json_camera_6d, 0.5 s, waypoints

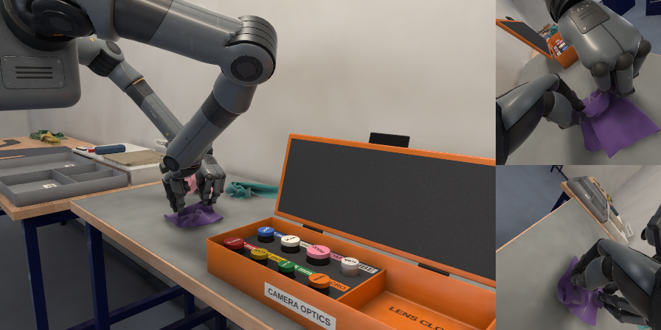R -191 115 1087, 9 95 29, -63 -18 76, 0, tips 16 37 124, 24 51 125, 6 51 125, -14 43 56. L -118 105 1144, -5 99 14, -61 -14 78, 0, tips 16 -34 124, 24 -49 124, 6 -47 124, -14 -43 56. Camera 397, 0 -98 -21
{"right": {"position": [-0.191, 0.115, 1.087], "rotation": [-0.773, 0.251, -0.582, -0.628, -0.177, 0.758], "gripper": 0.000, "thumb": [0.016, 0.037, 0.124], "index": [0.024, 0.051, 0.125], "middle": [0.006, 0.051, 0.125], "ring": [-0.014, 0.043, 0.056]}, "left": {"position": [-0.118, 0.105, 1.144], "rotation": [-0.788, 0.050, -0.614, -0.615, -0.136, 0.777], "gripper": 0.000, "thumb": [0.016, -0.034, 0.124], "index": [0.024, -0.049, 0.124], "middle": [0.006, -0.047, 0.124], "ring": [-0.014, -0.043, 0.056]}}

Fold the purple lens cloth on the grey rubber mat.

{"right": {"position": [-0.204, 0.132, 1.109], "rotation": [-0.774, 0.252, -0.581, -0.627, -0.178, 0.758], "gripper": 0.000, "thumb": [0.019, 0.058, 0.117], "index": [0.023, 0.039, 0.120], "middle": [0.006, 0.043, 0.121], "ring": [-0.013, 0.042, 0.057]}, "left": {"position": [-0.130, 0.121, 1.167], "rotation": [-0.788, 0.050, -0.614, -0.614, -0.138, 0.777], "gripper": 0.000, "thumb": [0.018, -0.055, 0.117], "index": [0.023, -0.040, 0.121], "middle": [0.006, -0.040, 0.121], "ring": [-0.013, -0.042, 0.056]}}
